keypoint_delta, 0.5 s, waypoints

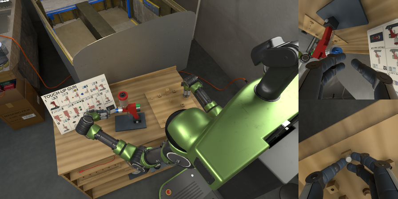R 270 1150 939, 0 100 0, 2 0 -100, 3, tips 0 -12 145, 12 14 147, -12 3 144. L -282 991 669, 54 54 65, -84 25 49, 11, tips 0 15 146, 12 -13 146, -12 -13 147. Base. Camera 2066, -1 79 61, 100 1 0

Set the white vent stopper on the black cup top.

R485455495503500482504498491t500507497i500491497m500499500 L500500500496501502504499498t500500500i500499500m500500500 B500500500
